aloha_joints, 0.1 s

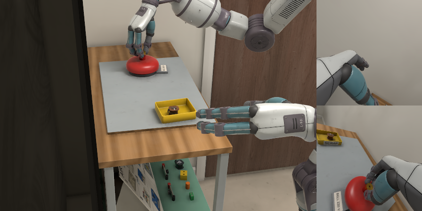R joints 23 28 19 100 51 -92 -39, 611 -474 88, 0 1 -100, 84 54 1, 15, tips 21 40 153, 33 76 154, 9 75 153. L joints 9 24 11 121 63 -47 40, 627 239 242, 38 -86 -33, -92 -35 -16, 119, tips 21 13 152, 30 -130 154, 6 -130 154. Torso joints 553. Base. Camera 992 884 684, -27 -82 -51, -95 31 0
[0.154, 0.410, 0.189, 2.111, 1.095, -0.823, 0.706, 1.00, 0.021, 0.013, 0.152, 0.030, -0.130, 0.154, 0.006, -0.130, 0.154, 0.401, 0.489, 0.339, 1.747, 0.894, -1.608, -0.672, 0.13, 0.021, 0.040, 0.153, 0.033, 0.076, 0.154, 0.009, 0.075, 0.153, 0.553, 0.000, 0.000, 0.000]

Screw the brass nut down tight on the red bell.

[0.157, 0.411, 0.188, 2.108, 1.095, -0.824, 0.707, 1.00, 0.021, 0.013, 0.152, 0.030, -0.130, 0.154, 0.006, -0.130, 0.154, 0.362, 0.380, 0.366, 1.885, 0.547, -1.545, -0.272, 0.00, 0.026, 0.074, 0.139, 0.031, 0.060, 0.148, 0.008, 0.062, 0.147, 0.553, 0.000, 0.000, 0.000]
